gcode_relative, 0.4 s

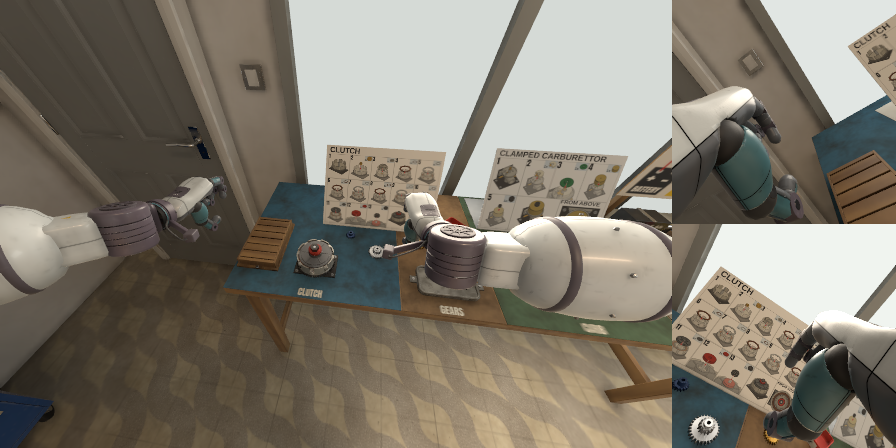R 626 -138 214, 47 0 -88, 88 -1 47, 45, tips 22 13 152, 22 103 153, 9 54 93. L 628 393 218, 49 -1 -87, -87 1 -49, 31, tips 24 -22 135, 24 -94 137, 8 -55 93. Base. Head 6 46. Camera 182 8 649, 69 8 -72, 11 -99 0

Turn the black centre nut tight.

T1 G91 G1 X0.2 Y-9.3 Z3.1 A-0.4 B-1.0 C0.1 S45.3
